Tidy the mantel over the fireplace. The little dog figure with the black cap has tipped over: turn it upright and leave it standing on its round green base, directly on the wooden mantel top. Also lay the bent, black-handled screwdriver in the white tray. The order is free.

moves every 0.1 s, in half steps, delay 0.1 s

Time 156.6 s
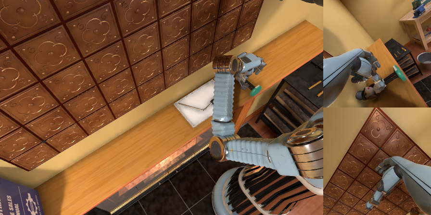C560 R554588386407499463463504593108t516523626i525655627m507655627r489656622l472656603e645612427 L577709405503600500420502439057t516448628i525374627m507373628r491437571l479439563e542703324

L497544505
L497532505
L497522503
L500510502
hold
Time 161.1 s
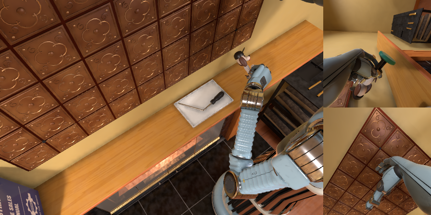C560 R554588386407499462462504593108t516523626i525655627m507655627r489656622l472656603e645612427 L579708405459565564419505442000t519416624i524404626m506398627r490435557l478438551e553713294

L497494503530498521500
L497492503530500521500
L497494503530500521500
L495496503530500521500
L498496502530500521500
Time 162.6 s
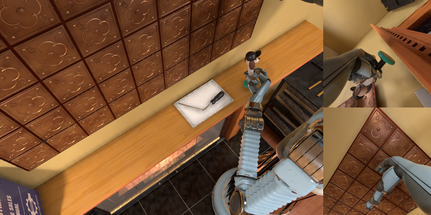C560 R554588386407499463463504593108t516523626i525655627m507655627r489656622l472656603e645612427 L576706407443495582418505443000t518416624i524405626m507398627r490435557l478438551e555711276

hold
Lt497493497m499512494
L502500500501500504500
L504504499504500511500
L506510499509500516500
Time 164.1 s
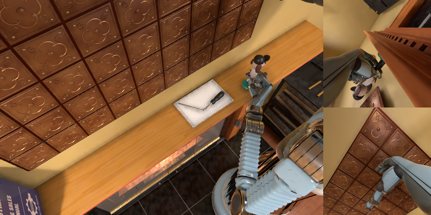C560 R554588386407499463463504593108t516523626i525655627m507655627r489656622l472656603e645612427 L579709407446475581418492443000t517417625i524405626m507398627r490435557l478438551e555712276

hold
hold
hold
hold
L502502500502500500500
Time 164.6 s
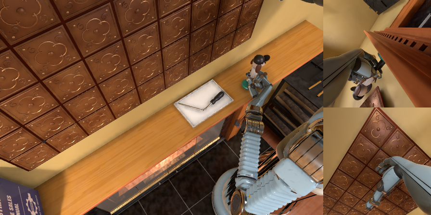C560 R554588386407499463463504593108t516523626i525655627m507655627r489656622l472656603e645612427 L579709407446475581418492443000t517417625i524405626m507398627r490435557l478438551e555712276

L502506500502500498500m499512493
L502506500
L500504498
L500504498
L500504500
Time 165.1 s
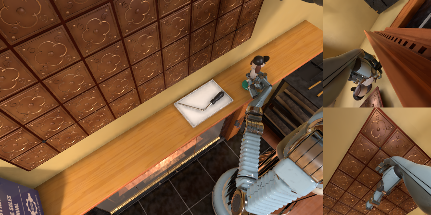C560 R554588386407499463463504593108t516523626i525655627m507655627r489656622l472656603e645612427 L579710407446475580418494443000t517417625i524405626m507399627r490435557l478438551e556712276

hold
hold
hold
L500502500t498494497i500502499m499510494
Lt499498499i500501500m500504498
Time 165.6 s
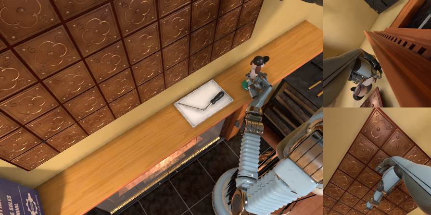C560 R554588386407499463463504593108t516523626i525655627m507655627r489656622l472656603e645612427 L579711407446475580418494443000t517417625i524405626m507399627r490435557l478438551e556712276

Lt500500501i500499500m500499500
Lt500502500i500497500m500497500
Lt500502500i500495500m500496500
Lt499519502i501479501m500483500r500501503l500500502
Lt500534502i500470502m500474500r500502510l501502507
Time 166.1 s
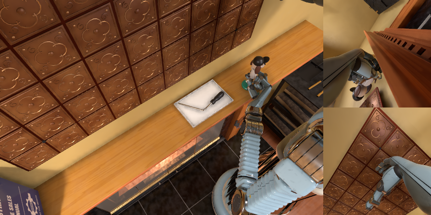C560 R554588386407499463463504593108t516523626i525655627m507655627r489656622l472656603e645612427 L579711407446475580418493443006t517420625i525400626m507394627r490435557l478438551e556712276

Lt500541499i500471501m500475500r500501507l501501505
Lt500525499i500483500r500500509l502501507
Lt499512500r500500507l502500506
Lt499501499l502501504
Li500499499r500500503l501500502
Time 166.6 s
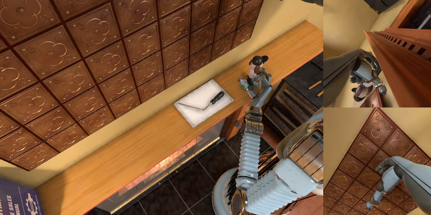C560 R554588386407499463463504593108t516523626i525655627m507655627r489656622l472656603e645612427 L579711407446475580418494443078t517461628i525367628m507366627r490437570l479440561e556712276

hold
hold
hold
Lr500499500
hold
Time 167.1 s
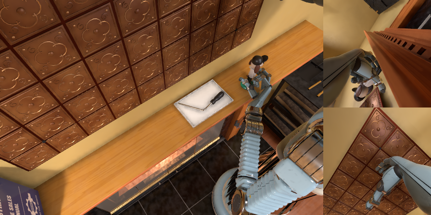C560 R554588386407499463463504593108t516523626i525655627m507655627r489656622l472656603e645612427 L579711407446475580418494443073t517456628i525366627m507366627r490437572l480440563e556712276

hold
Lr500500499
hold
hold
hold
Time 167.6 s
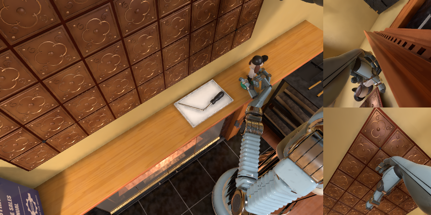C560 R554588386407499463463504593108t516523626i525655627m507655627r489656622l472656603e645612427 L579711407446475580418494443073t517456628i525366627m507366627r491437572l480440563e556712276

L506500491
L513500480500502500500
L522500466500506500500
L528496451500510500500
L529482437502518500500
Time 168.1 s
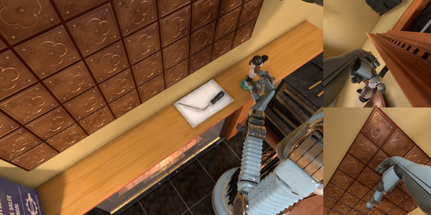C560 R554588386407499463462504593108t516523626i525655627m507655627r489656622l472656603e645612427 L582711402448475582416493445073t517456628i525366627m507366627r491437572l480440563e556711273

L528464431502528500500
L519452435500532500500
L510448445500532500500
L507456459500528500500
L506468473502520500500
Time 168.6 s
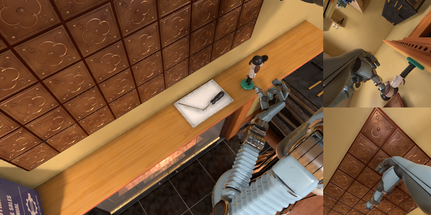C560 R554588386407499463463504593108t516523626i525655627m507655627r489656622l472656603e645612427 L589700385471475592405493468073t517456628i525366627m507366627r491437572l480440563e536698265

L503482486502510500500
hold
hold
L500500500
hold
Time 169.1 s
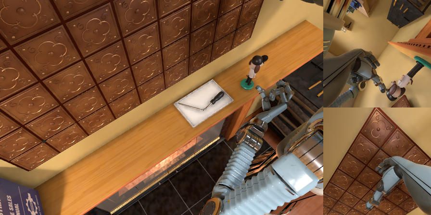C560 R554588386407499463463504593108t516523626i525655627m507655627r489656622l472656603e645612427 L590697383477475594404494474073t517456628i525366627m507366627r491437572l480440563e529692266

hold
hold
hold
hold
hold
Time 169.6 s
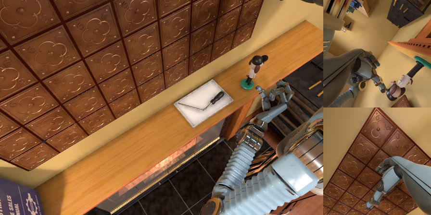C560 R554588386407499463463504593108t516523626i525655627m507655627r489656622l472656603e645612427 L590697383477475594404494474073t517456628i525366627m507366627r491437572l480440563e529692266

hold
hold
hold
hold
hold
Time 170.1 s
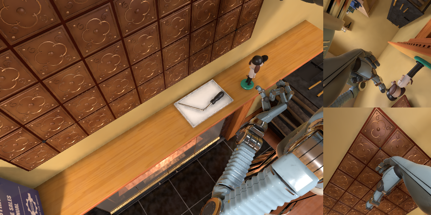C560 R554588386407499463463504593108t516523626i525655627m507655627r489656622l472656603e645612427 L590697383477475594404494474073t517456628i525366627m507366627r491437572l480440563e529692266

hold
hold
hold
hold
hold
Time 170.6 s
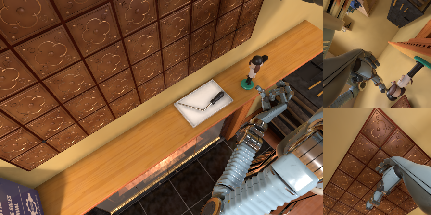C560 R554588386407499463463504593108t516523626i525655627m507655627r489656622l472656603e645612427 L590697383477475594404494474073t517456628i525366627m507366627r491437572l480440563e529692266

done
